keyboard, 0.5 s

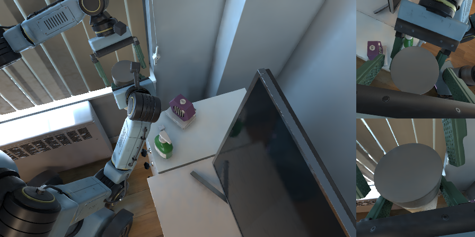R -130 755 484, -33 59 74, 91 0 41, 77. L -132 706 487, 33 78 -54, -85 -1 -53, 110. Camera 1029, 3 90 43, 100 -4 0

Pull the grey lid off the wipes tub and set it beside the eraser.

R> x10 L> w1 x58
